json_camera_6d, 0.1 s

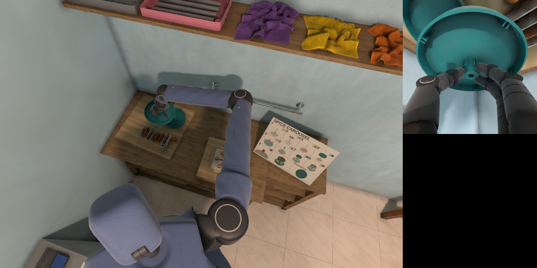R -297 -173 1497, -22 6 97, -88 42 -23, 21, tips 0 -22 176, 15 22 177, -15 23 177. Base. Camera 1371, 0 -48 -88
{"arm": {"position": [-0.297, -0.173, 1.497], "rotation": [0.424, 0.905, 0.041, -0.878, 0.421, -0.228], "gripper": 0.021, "thumb": [0.000, -0.022, 0.176], "index": [0.015, 0.022, 0.177], "middle": [-0.015, 0.023, 0.177]}, "base": [0.000, 0.000, 0.000]}

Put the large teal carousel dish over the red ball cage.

{"arm": {"position": [-0.253, -0.151, 1.464], "rotation": [0.496, 0.867, 0.054, -0.828, 0.490, -0.273], "gripper": 0.006, "thumb": [0.000, -0.002, 0.168], "index": [0.015, 0.006, 0.172], "middle": [-0.015, 0.007, 0.172]}, "base": [0.000, 0.000, 0.000]}
